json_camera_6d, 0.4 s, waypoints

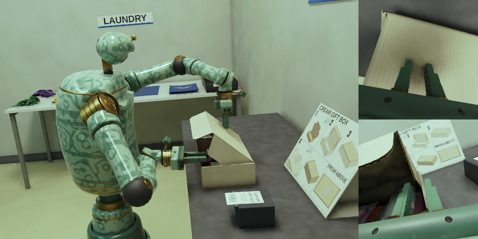R 91 143 1331, 100 -4 -8, -6 37 -93, 24. L 207 24 1554, 7 96 27, 2 27 -96, 24. Base. Camera 638, -8 -96 -27
{"right": {"position": [0.091, 0.143, 1.331], "rotation": [-0.062, -0.928, -0.367, -0.058, 0.370, -0.927], "gripper": 0.024}, "left": {"position": [0.207, 0.024, 1.554], "rotation": [0.997, -0.076, 0.001, 0.021, 0.268, -0.963], "gripper": 0.024}, "base": [0.000, 0.000, 0.000]}

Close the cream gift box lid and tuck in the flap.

{"right": {"position": [0.087, 0.144, 1.331], "rotation": [-0.065, -0.929, -0.364, -0.059, 0.368, -0.928], "gripper": 0.024}, "left": {"position": [0.207, 0.025, 1.554], "rotation": [0.997, -0.075, 0.002, 0.022, 0.267, -0.963], "gripper": 0.024}, "base": [0.000, 0.000, 0.000]}
